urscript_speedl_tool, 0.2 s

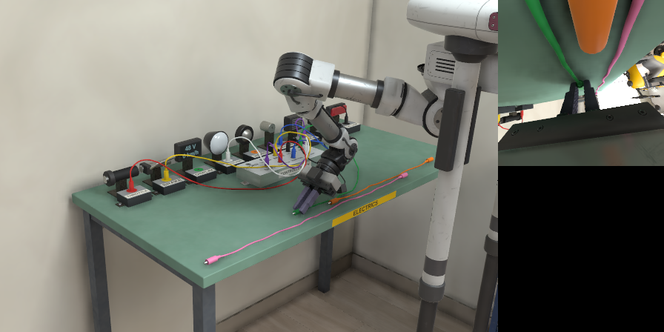R 150 717 1508, -57 63 -53, 68 0 -73, 12. Base. Camera 732, 0 37 93, 100 -1 0

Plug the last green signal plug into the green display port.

speedl(in_tool([0.000, 0.000, 0.000, 0.00, 0.00, 0.00]), a=5)
rq_move(254)
set_base([0.000, 0.000, 0.00])
